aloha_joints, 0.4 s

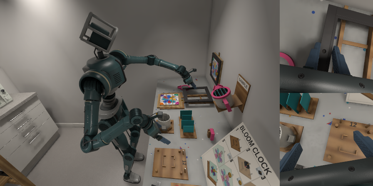R joints -2 44 14 123 -122 85 -8, 432 -342 161, 53 24 -82, 42 -91 0, 110. L joints 70 35 -85 62 -123 49 38, 683 271 81, 55 1 -83, 0 -100 -1, 26. Torso joints 487. Base. Camera 496 -853 751, -24 82 -52, 97 18 -16
[1.229, 0.607, -1.480, 1.089, -2.138, 0.859, 0.665, 0.23, -0.039, 0.776, 0.240, 2.142, -2.135, 1.476, -0.136, 1.00, 0.487, 0.000, 0.000, 0.000]

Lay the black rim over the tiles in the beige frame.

[1.180, 0.871, -1.521, 1.600, -2.320, 0.948, 0.967, 0.15, -0.039, 0.777, 0.241, 2.143, -2.135, 1.476, -0.136, 1.00, 0.487, 0.000, 0.000, 0.000]
